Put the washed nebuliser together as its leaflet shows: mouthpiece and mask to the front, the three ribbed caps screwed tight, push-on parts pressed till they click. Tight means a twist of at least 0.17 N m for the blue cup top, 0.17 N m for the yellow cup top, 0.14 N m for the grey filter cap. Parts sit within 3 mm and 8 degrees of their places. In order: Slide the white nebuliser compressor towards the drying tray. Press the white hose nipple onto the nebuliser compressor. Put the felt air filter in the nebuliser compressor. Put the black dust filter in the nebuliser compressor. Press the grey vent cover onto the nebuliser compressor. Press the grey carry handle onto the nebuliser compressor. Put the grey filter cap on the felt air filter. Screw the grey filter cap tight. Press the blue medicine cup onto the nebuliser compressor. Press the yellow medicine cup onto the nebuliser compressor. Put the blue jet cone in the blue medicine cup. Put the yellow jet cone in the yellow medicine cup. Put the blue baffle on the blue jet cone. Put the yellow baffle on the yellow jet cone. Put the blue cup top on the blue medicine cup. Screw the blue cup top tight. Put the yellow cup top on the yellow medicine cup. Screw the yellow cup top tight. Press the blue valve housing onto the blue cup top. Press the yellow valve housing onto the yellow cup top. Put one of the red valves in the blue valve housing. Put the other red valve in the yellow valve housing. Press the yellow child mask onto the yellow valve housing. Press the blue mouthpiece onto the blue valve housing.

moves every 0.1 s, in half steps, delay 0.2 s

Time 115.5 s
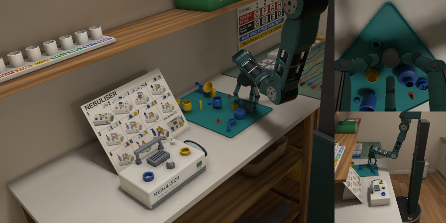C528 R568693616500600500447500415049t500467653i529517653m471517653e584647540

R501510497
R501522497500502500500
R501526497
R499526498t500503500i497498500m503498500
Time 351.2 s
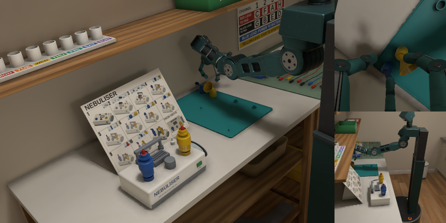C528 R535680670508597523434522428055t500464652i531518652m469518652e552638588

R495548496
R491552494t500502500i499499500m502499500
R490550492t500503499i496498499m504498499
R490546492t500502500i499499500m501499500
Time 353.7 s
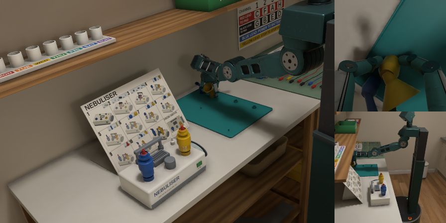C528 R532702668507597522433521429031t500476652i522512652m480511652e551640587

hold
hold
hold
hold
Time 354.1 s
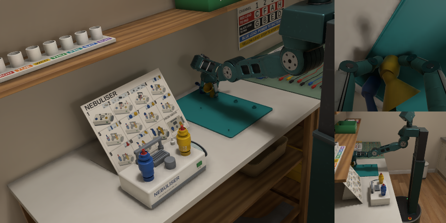C528 R532702668507597522433521429031t500476652i522512652m480511652e551640587

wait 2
R500496500
R500488500
R500480500
R500476500
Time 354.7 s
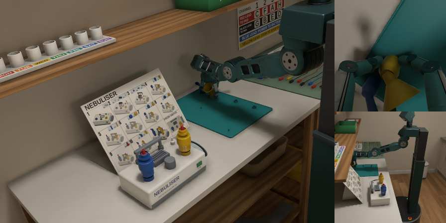C528 R532701668507597522433521429031t500476652i522512652m480511652e551640587

R500478500
R500482500
R500490500
hold
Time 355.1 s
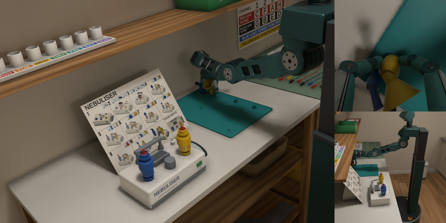C528 R532697668507597522433521428031t500476652i522512652m480511652e551642586

hold
R499484498t500516493i481489490m520488489
R497468495498498501500t500523489i473484483m528483482
R488462479491494501500m528483482
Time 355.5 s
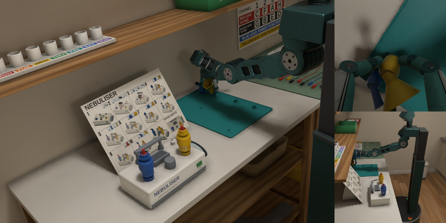C528 R532696668507597522433521429031t500476652i522512652m480511652e551642586

R477464462485490502500i473484483
R463474443480484503500
R455488427478480502500
R451496415479474501500
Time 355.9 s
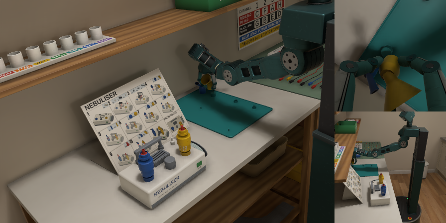C528 R529688662505599516437515424029t500477652i521512651m481511652e550643585

R452498410481472500500t500526487i470482480m531482479
R454498406486470499500t500529484i467480476m534480475
R456496405491468501500t500531481i464479472m537478470
R460496403495468499500m537478471
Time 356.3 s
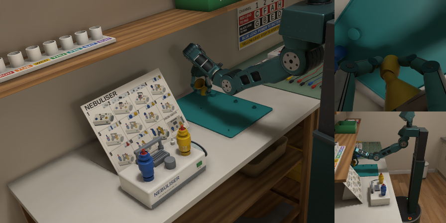C528 R518687644503600502453504412029t500477652i521512651m481511652e547650578

R463496401496466500500t500531482m536478471
R466496399496466500500
R469496399496466500500
R470496401497464502500
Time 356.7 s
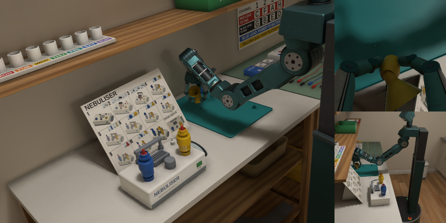C528 R509687620503600500479500402029t500478652i521512651m481511652e545663564

R473496402499464503500
R475496405499464503500
R477496409498466501500
R481496418498470501500
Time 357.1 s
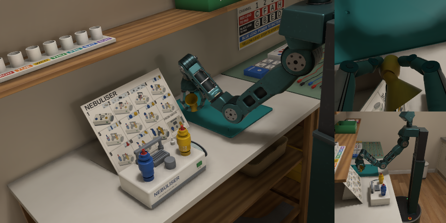C528 R504686602502600500502500400029t500478652i521512651m481511652e545669555

R484496432499476503500t500528484i467480476m534480475
R488496449499482503500t500523489i472483483m528483482
R492498463498488501500t500522489i473484483m527484482
R496500482500494500500i473484483
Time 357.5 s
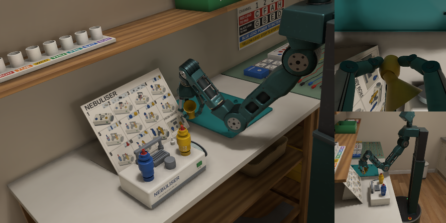C528 R500685584500600500524500403029t500477652i521512651m481511652e545674545

R499500494500498500500i473484483
hold
hold
hold
R500492500e498492501
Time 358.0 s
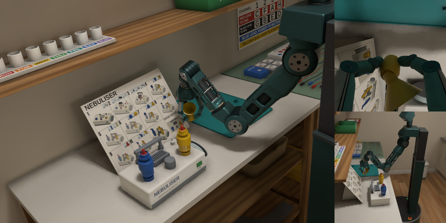C528 R499685582500600500526500404029t500477652i521512651m481511652e545675544

R500478500e498478501
R500464500e500464500
R500452500e498454501
R500444500e495450503
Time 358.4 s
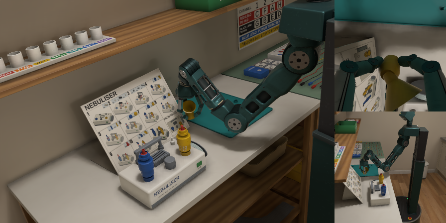C528 R499682582500600500526500404029t500477652i521512651m481511652e544673544

R500448500e497452502
R500454500e498456501
R500458500e500458500
R500458500e500458500
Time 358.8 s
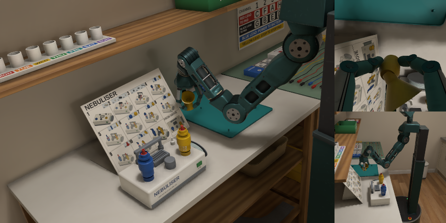C528 R499671582500600500526500404029t500477652i521512651m481511652e543663544

R503458501e500458500
R503462501e503460501
R500462500e502460499
R500460500e500458500
